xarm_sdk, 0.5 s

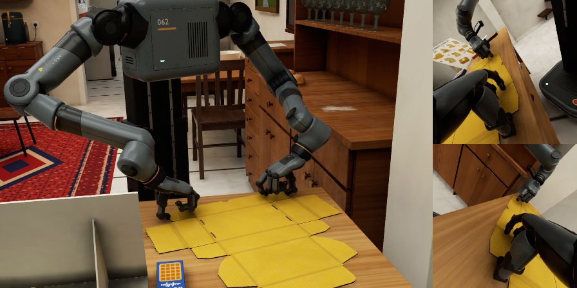R 347 -159 5, 2 7 -100, 19 98 7, 33, tips 17 11 110, 27 78 109, 6 44 75, -13 40 66. L 403 138 5, -1 -7 -100, 19 98 -7, 33, tips 16 -11 110, 27 -78 110, 6 -44 75, -13 -40 67. Base. Camera 1414 -721 589, -80 52 -30, 55 84 -3
right.set_servo_cartesian([346.7, -158.6, 4.5, 175.8, 0.1, 169.1])
right.set_gripper_position(295)
right.move_thumb(17.0, 11.1, 109.7)
right.move_index(26.9, 78.1, 108.5)
right.move_middle(5.6, 43.8, 74.6)
right.move_ring(-13.1, 40.2, 66.4)
left.set_servo_cartesian([403.3, 138.3, 4.7, -175.8, 0.0, 169.2])
left.set_gripper_position(296)
left.move_thumb(16.4, -11.0, 109.8)
left.move_index(26.8, -78.2, 109.5)
left.move_middle(5.6, -43.7, 74.9)
left.move_ring(-13.1, -40.0, 66.6)
base.move(0.0, 0.0, 0.0)

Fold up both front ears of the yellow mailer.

right.set_servo_cartesian([373.2, -172.5, 11.3, 181.7, -0.1, 180.3])
right.set_gripper_position(151)
right.move_thumb(17.2, 20.1, 105.1)
right.move_index(26.7, 78.2, 108.6)
right.move_middle(5.6, 43.8, 74.1)
right.move_ring(-13.1, 40.2, 65.8)
left.set_servo_cartesian([370.8, 115.2, 12.1, -181.5, 0.2, 179.8])
left.set_gripper_position(141)
left.move_thumb(17.0, -20.7, 104.6)
left.move_index(26.7, -78.5, 109.0)
left.move_middle(5.6, -44.3, 74.6)
left.move_ring(-13.1, -39.8, 67.2)
